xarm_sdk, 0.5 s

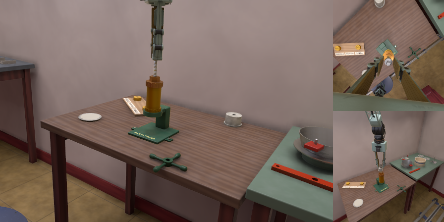R 423 -612 1076, 2 -3 -100, -79 -62 0, 39. Camera -471 -1132 1198, 84 44 -31, 48 -87 7
arm.set_servo_cartesian([423.3, -611.7, 1076.2, 180.0, -2.0, -51.9])
arm.set_gripper_position(188)

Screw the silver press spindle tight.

arm.set_servo_cartesian([423.4, -611.6, 1076.1, 179.9, -0.9, -6.8])
